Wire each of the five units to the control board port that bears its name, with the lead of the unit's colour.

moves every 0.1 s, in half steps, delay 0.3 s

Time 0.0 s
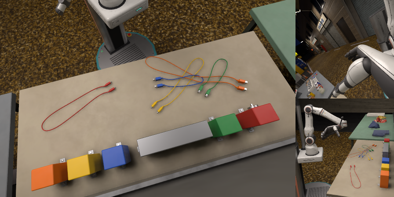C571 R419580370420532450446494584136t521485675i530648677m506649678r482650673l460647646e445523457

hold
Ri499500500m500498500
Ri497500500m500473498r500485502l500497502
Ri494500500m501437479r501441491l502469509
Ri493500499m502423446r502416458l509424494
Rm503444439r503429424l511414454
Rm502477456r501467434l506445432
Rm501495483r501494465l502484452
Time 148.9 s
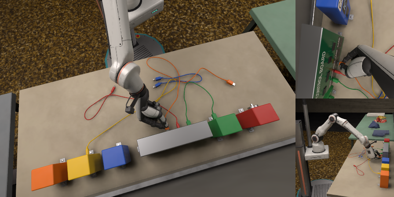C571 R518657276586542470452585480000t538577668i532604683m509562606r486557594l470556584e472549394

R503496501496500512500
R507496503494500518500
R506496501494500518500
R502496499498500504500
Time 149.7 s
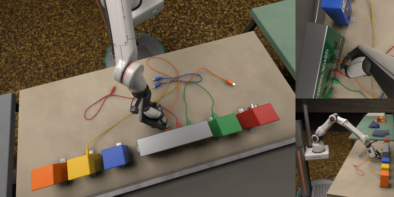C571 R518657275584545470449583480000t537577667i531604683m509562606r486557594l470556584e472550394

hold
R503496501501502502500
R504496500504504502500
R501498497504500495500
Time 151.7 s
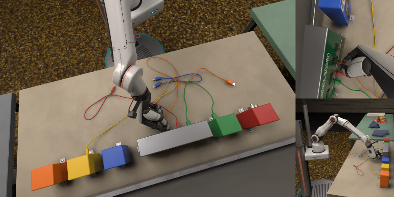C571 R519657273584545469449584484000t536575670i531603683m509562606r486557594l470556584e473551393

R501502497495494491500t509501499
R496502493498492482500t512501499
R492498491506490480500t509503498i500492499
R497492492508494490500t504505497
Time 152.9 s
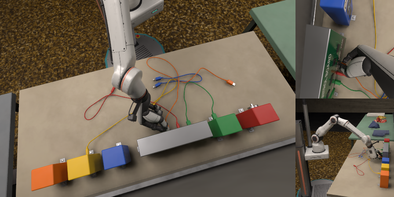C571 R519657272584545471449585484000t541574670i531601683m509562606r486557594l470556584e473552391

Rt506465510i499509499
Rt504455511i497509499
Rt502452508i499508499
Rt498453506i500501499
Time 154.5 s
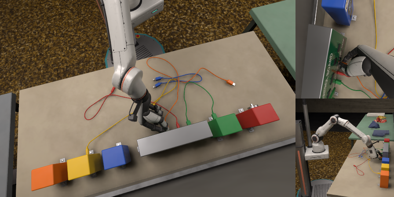C571 R519657272584545471449584483000t541576668i531610682m509562606r486557594l470556584e473552391

R490492495t501462509
R482488497t499471508
R473486502t498487505
R468492506t498512501
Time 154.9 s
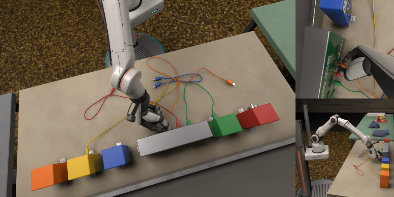C571 R517658272584546471449584484007t541558673i531610682m509562606r486557594l470556584e472553391

R480494505t494515500i500502499
Rt492511500i499505499
Ri499507498
Rt496501500
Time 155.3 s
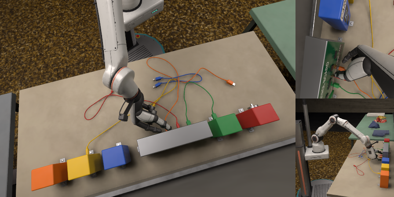C571 R512656272584545471449585483023t537541680i531610682m509562606r486557594l470556584e470551392

R499492503498500501500t492459500i491510498
R499478503497500507500t491451496i491502498
R505470504496500517500t493460496i493494498
R511476507494502528500t497485496i499491497
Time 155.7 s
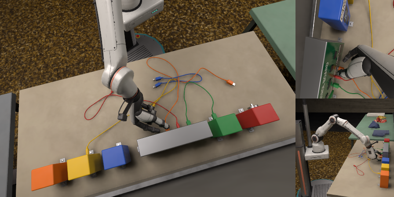C571 R512656272584545471449584483021t530548680i530617680m509562606r486557594l470556584e470551392

R519486507492502536500t499503499i500489488
R520496509491502539500t500509499i502487479
R520504509490502537500t500511499i502489482
R520508509492502536500t500511500i502490491
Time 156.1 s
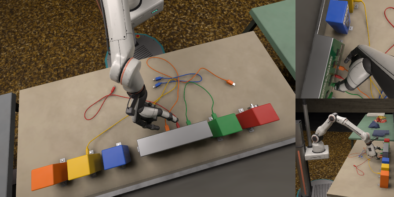C571 R513652273575559468434573480061t522503677i522610674m509562606r486557594l470556584e474547397

R519508505491502539500t500510498i501490498
R517510504491502539500t500512490i501495500
R515516505492502536500t501514481i501496500
R509520504491502531500t501512481i500498500
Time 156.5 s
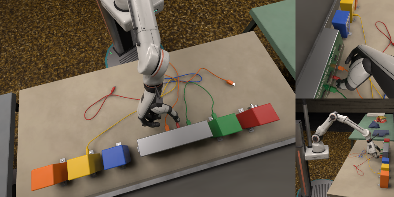C571 R516654274559573464419554477043t522516677i524597657m509562606r486557594l470556584e480546399

R506526501493502523500t501510488
R501532502496502512500t502509495
R499532503t501508499
R499524503
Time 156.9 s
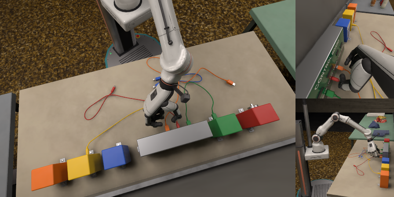C571 R518658274539582459408531475023t523533657i525591657m509562606r486557594l470556584e488548399

R499512503t500500499i500498499
R499504503t501506497i502492497m500500497r500501497l500500498
Rt500501500i500499500m499500500r500501500l500500501
Rt501505499i501496499m500500499r500500499l500500499
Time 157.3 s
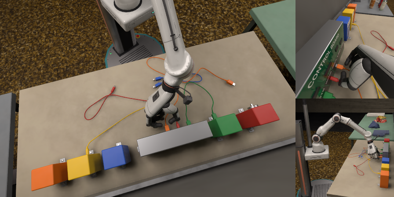C571 R517665274536583458407528475014t524541655i525591656m509562606r486557594l470556584e491552396

Rt500499502i499504502m500500502r500500501l500500501
Rt500502501i500497501m500500501
R498502501t500503501i500497501
Rt499505500i500495500
Rt500505500i501495500
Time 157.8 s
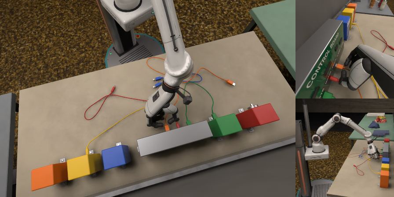C571 R517665274536583458407528475009t525545654i526587655m509562605r486557593l470556584e491552396

Rt500504500i501495500
Rt500503500i500495500
Rt500503500i500495500
Rt500503500i500495500
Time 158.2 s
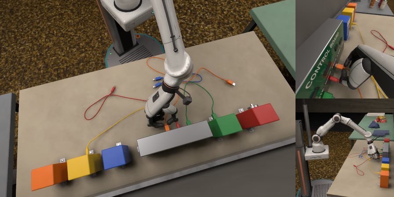C571 R517665274536583458407528475003t524549655i526584657m509562605r486557594l469556584e491552396

R502498499500502500500t500501499i500498499
R505498492500506500500t501510495i502490494m500500497r500500497l501500498
R508498486500510500500t503518491i504483490m500499495r500500496l501501496
R510494482500510500500t504525486i505476485r500500496
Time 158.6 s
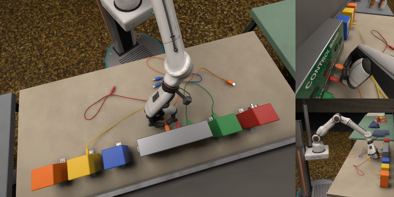C571 R517665274536583458407528475000t524551655i526578658m509562605r486557594l469556584e491552396

R511492479500508500500t505527485i505475485m500500495r500500496l501501496
R511492477497506499500m500500495r500500496l501501497
R510490478497504499500r500500496l501501497
Rm500500496r499501496l500501497
